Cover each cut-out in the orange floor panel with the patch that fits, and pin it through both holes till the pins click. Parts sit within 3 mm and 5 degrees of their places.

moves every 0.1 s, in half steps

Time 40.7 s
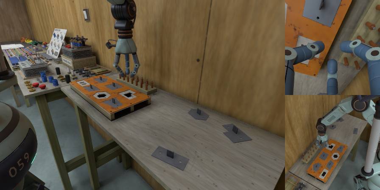C525 R485556425499600501585500553030t500477646i520511647m480511646e451433372

R589502436499512498500
R591504436497512499500
R590504434497510499500
R591506436499510498500
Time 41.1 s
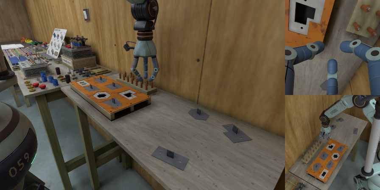C525 R504556411500600500589500546030t500477646i520511647m480511646e460435364

R589506436500512500500
R589508436500512500500
R589510435499512498500
R589512435499512498500
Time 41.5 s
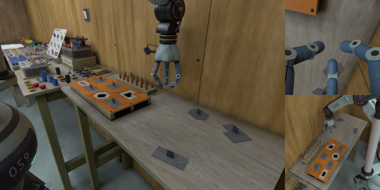C525 R524558397499600500593500537030t500477646i520511647m480511646e469439358

R589514436499512498500
R589516436499510498500
R586522438499510498500
R576526446499510498500
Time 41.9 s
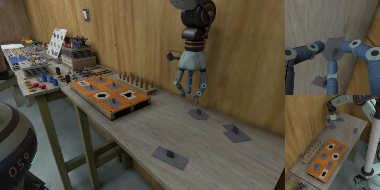C525 R542562384500600500596500530030t500477646i520511647m480511646e479447352

R556528462
R532526477500504500500
R514516491
R504504499499500498500
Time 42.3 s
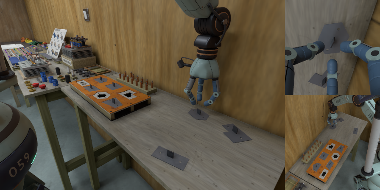C525 R549567379499600501596501527030t500477646i520511647m480511646e484454350

hold
hold
hold
R501510502500494500500i499500500
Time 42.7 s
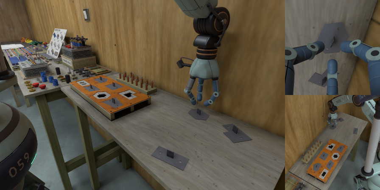C525 R549567379500600500596500527030t500477646i520511647m480511646e484454350

R503522501500490500500t500506498i492496497m507496498
R503532501500490500500t500504500i496498500m503498500
R502536499t500504500i496498500m503498500
R500532500500498500500t500502501i498499501m502499501
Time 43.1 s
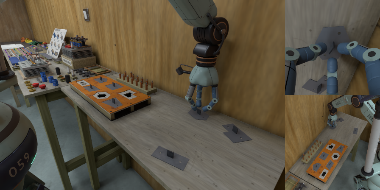C525 R549574379500600500594500533020t500481646i515509646m484509646e485458350

R500522500t500504501i497498501m503499501
R500510500t500504500i496497500m503498500
Rt500505500i496497500m504498500
Rt500505500i495497500m504498500
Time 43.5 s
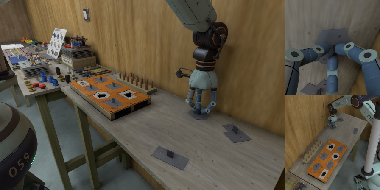C525 R549576379500600500594500533011t500486646i511506647m487507646e486460351

Rt500505500i495497500m504498500
Rt500505500i495497500m504498500
Rt500505500i495497500m504497500
Rt500500499i499500499m504497500
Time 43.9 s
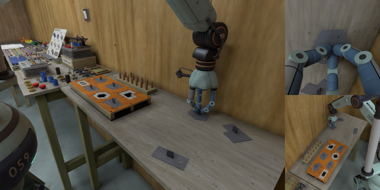C525 R549576379500600500594500533004t500490648i508505648m490506647e486460351

Rt500499499m505497499
Rt500512494i485491491m513492492
Rt500524486i472483478m525486480
R498498501t500533477i463478463m533481466
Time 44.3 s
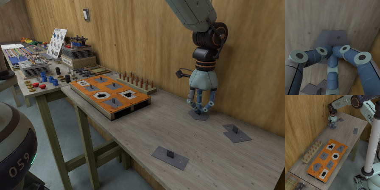C525 R549576379500600500594500533000t500492646i505504646m494504646e486460351

R493484503i464477463m533480466
R483470506t500529480i467479467m531481469
R454462513500498500500t500523485i472482475m526485477
R423460523500494500500m526484477
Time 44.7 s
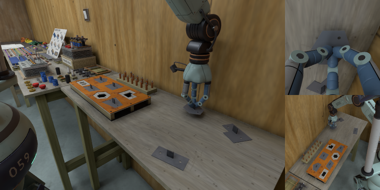C525 R542570382500600500594500535000t500492646i504504646m494504646e483453351

R404462530500490500500t500526482i469480470m529483472
R399468532500488500500t500529479i466478465m532481468
R394474531499488503500t500530478i465478463m533480466
R394480531499488503500
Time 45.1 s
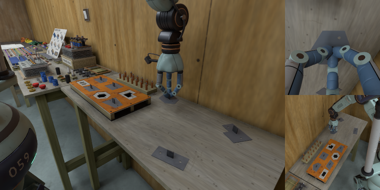C525 R520563388501600500591500542000t500492646i504504646m494504646e471439353

R395482533501486502500
R395484533501486502500
R392486532501486502500
R394490531501486502500
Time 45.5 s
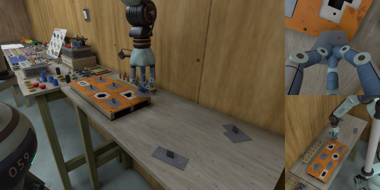C525 R496560395501600500585499552000t500492646i504504646m494504646e460430356

R395492533501486502500
R395494533499486503500
R393498534499486503500
R393506534500488500500
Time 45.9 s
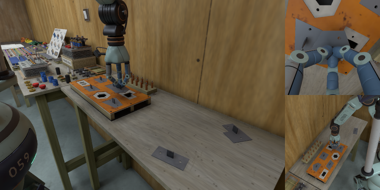C525 R476559402500600500580500560000t500492646i504504646m494504646e450425360

R398514530501490502500
R408522528501490502500
R441530518
R471532509501496502500
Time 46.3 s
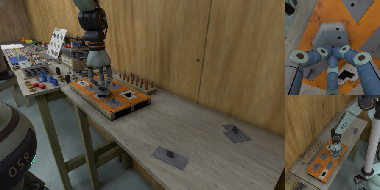C525 R458564408501600500576500565000t500492646i504504646m494504646e443425367

R491522504
R498508501
hold
hold
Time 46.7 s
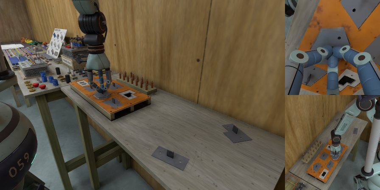C525 R456566408500600500576500566000t500492646i504504646m494504646e444427369

R497502499500496500500
R496504500500490500500
R496504500
R498506501
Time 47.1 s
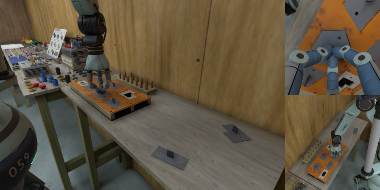C525 R456567408500600500573500569000t500492646i504504646m494504646e444427369

R500508500
R502508499
R500504500
hold
hold
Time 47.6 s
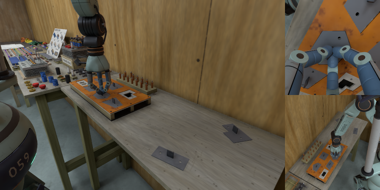C525 R456568408500600500573500569000t500492646i504504646m494504646e444428370

hold
Rt500516490i480487484m519489485
R500500500t500499500i499500500m501500500
R500498500t500498500i502501500m498501500
R500496500t500496500i503502500m497502500
R500484500t500491499i510505499m492504499
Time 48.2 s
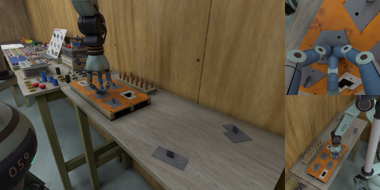C525 R456568408500600500573500569004t500489647i506506647m492505646e444427370

R503468497t500485499i513506500m489506500
R516454479t500489500
R531448458500498500500t500495501m493504501
R547458437500496500500i503501500
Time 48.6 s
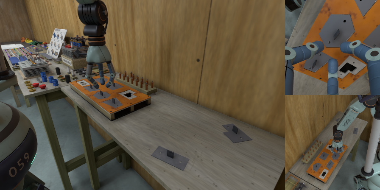C525 R460557402500600501572500570029t500476647i519512647m481511646e442421361

R558472422500496500500
R564482416498494501500m499500500
R564490416497492499500
R564496416497492499500
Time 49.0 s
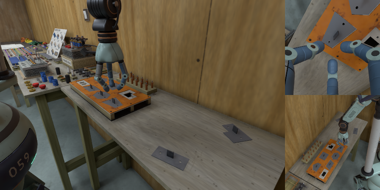C525 R474554384499600501568500573030t500477647i519512646m480512647e445417349

R564500416499494498500
R564502416499494498500
R566504413497492499500
R566508413497492499500
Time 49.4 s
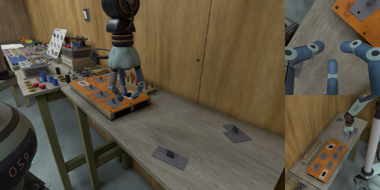C525 R488555365499600501564500577030t500477647i519512646m480512646e450417340

R564510416497494499500
R564512416497494499500
R564516416499492498500
R564520416499492498500
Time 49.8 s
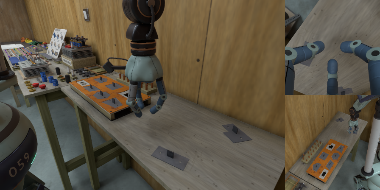C525 R501558347500600501560499580030t500477647i519512646m480512646e457420333

R564524416497494499500
R560528422497494499500
R553532431497494499500
R537532452
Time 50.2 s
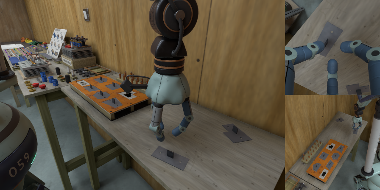C525 R513564331500600500557500582030t500477647i519512646m480512646e466426326

R521528475499498498500
R509516490
hold
hold
hold
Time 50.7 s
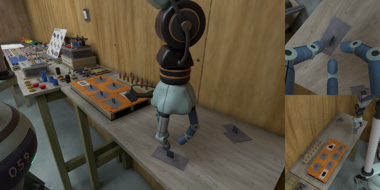C525 R515567329500600500556500583030t500477647i519512646m480512646e470429325

hold
R498512501t500501500
R498522501t500506497i493496497m507496497
R500532500t500505500i496497500m504498500
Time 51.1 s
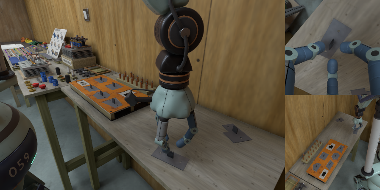C525 R515569329500600500556500583028t500478646i518511646m481511646e471431325

R501536502t500505500
R500532500i499499501m501499501
R500520500t500504501i497498501m503498501
R500510500t500504500i496498500m504498500
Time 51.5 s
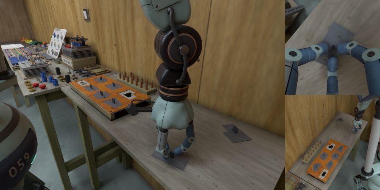C525 R515576329500600500556500583017t500484647i514508647m485509647e475435325

Rt500505500i496498500m504498500
Rt500506500i495497500m505497500
Rt500505500
Rt500505500i496497500m504497500
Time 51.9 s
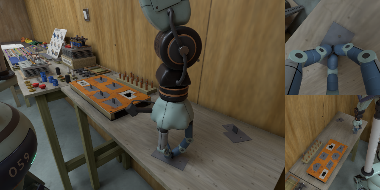C525 R515576329500600500556500583007t500490647i510506647m489506647e476435325

Rt500501500
Rt500513493i484491490m516491490
Rt500524484i471483476m529483476
Rt500531476i465479464m534480465
Ri468479467m531480468
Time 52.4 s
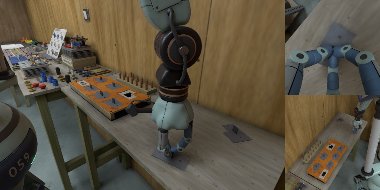C525 R515576329500600500556500583000t500492646i505505645m495505645e476435325

R500498500m531480469
R497486503t500529478m532480468
R492472512
R474460533500502500500
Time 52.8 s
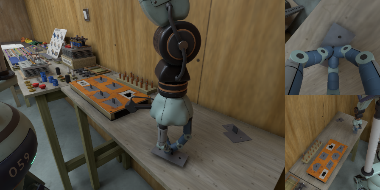C525 R514573330500600500556500583000t500493645i505505645m495505645e473433326

R457456555
R445460570501504502500
R439468576501506502500
R437474582501506502500
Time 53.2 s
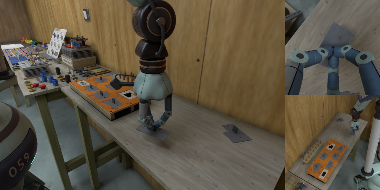C525 R505565342500600500558500581000t500493645i505505645m495505645e464425332

R436478584501506502500
R436482584501506502500i469478468
R435484582502506499500
R435486582502506499500
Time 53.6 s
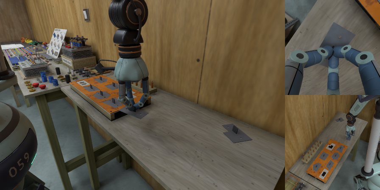C525 R489560362501600500562500578000t500493645i505505645m495505645e455420340

R434486585501506502500
R436490584501504502500
R436492584503506501500
R434492585503506501500
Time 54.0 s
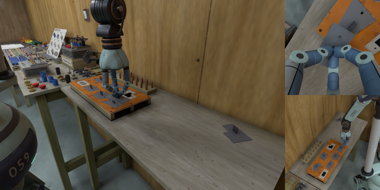C525 R475558380501600500566500575000t500493645i505505645m495505645e448419348

R434492585501506502500i470477468
R434494585501506502500
R436496586503506501500
R436498584503506501500
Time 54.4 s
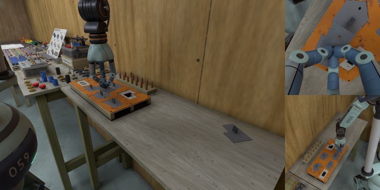C525 R461556398501600500569500572000t500493645i505505645m495505644e442419357

R434500585501506502500
R436502584501506502500
R436502584501506502500
R436504584503506501500
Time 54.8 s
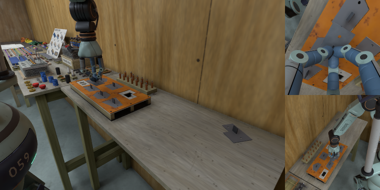C525 R449556414501600499572500569000t500493645i505505645m495505644e436422368

R436508584503506501500
R436512584501504502500
R437516582501504502500
R441524576503504501500
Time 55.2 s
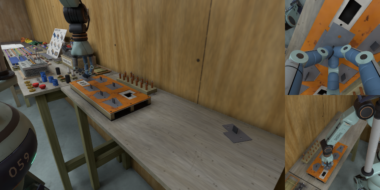C525 R434558433500600499575500567000t500493645i505505645m495505644e429429380

R448530567503504501500t499529478i471476468
R468534544
R486532520
R496518506
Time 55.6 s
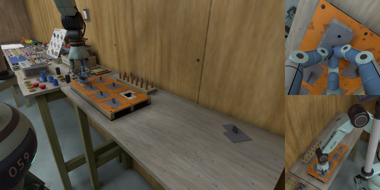C525 R425566445500600500576500565000t500493645i506504645m495505644e425436389

R500506500
hold
hold
R497502499500506500500
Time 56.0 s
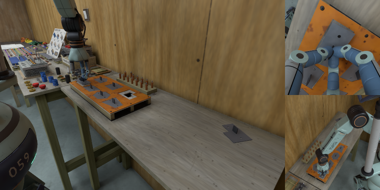C525 R425566445500600500576500565000t500493645i506504645m495505644e425437389

R496504500500510500500
R497504499500508500500
R499506498t499529479i471475469m531479467
R500508500
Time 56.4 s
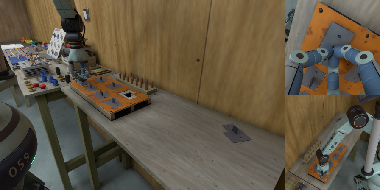C525 R424567445500600500579500561000t500493645i506504645m495505644e425437390

R500508500
R500506500
hold
hold
Rt499516491i483487487m518488486
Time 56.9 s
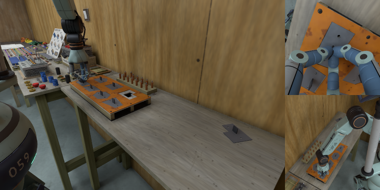C525 R424568445500600500579500561000t500493646i506504645m495505644e425438390

R500500500t500501500i499500500m501500500
R500498500t500498500i502501500m498501500
R499496498t500496500i503502500m497502500
R499484498t500490499i509504500m491504500
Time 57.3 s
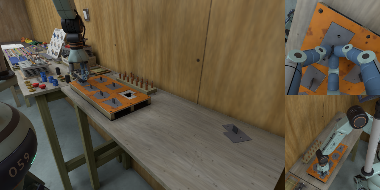C525 R424568445500600500579500561005t500489646i508506646m493507645e425437390

R504468499t500486499i511505500m489505500
R517458489t500489500m489504501
R536458478t500495501i506503501
R561468462500504500500m496501501
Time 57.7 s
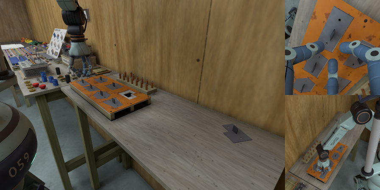C525 R430559442500600501580500560028t500477646i518511646m482511646e427432385

R579478449500506500500i502501501
R588486443500508500500
R590492443497508499500i501500500
R591494442497508499500
